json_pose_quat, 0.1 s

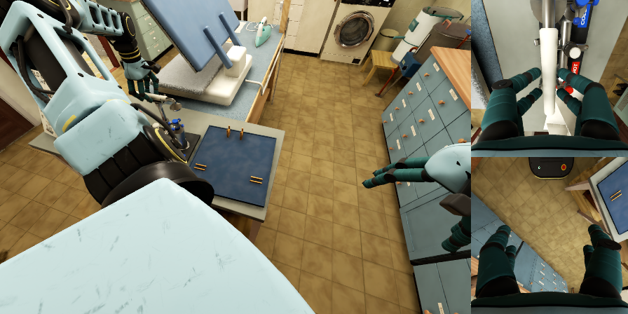R 411 -18 332, 0 0 -100, 0 100 0, 112, tips 19 -66 131, 19 66 131, -19 66 131, -19 -66 131. L 181 736 216, 0 0 -100, -78 -62 0, 24, tips 18 19 131, 19 -20 131, -19 -20 131, -19 20 131. Base. Head 54 53. Camera 96 63 632, 35 48 -81, 81 -59 0
{"right": {"position": [0.411, -0.018, 0.332], "rotation": [0.001, 0.000, -1.000, 0.001], "gripper": 0.112, "thumb": [0.019, -0.066, 0.131], "index": [0.019, 0.066, 0.131], "middle": [-0.019, 0.066, 0.131], "ring": [-0.019, -0.066, 0.131]}, "left": {"position": [0.181, 0.736, 0.216], "rotation": [0.002, 0.901, -0.434, -0.001], "gripper": 0.024, "thumb": [0.018, 0.019, 0.131], "index": [0.019, -0.020, 0.131], "middle": [-0.019, -0.020, 0.131], "ring": [-0.019, 0.020, 0.131]}, "base": [0.000, 0.000, 0.000], "head": [0.942, 0.933]}

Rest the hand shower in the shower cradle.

{"left": {"position": [0.181, 0.735, 0.216], "gripper": 0.040, "thumb": [0.018, 0.028, 0.131], "index": [0.019, -0.028, 0.131], "middle": [-0.019, -0.028, 0.131], "ring": [-0.019, 0.028, 0.131]}}
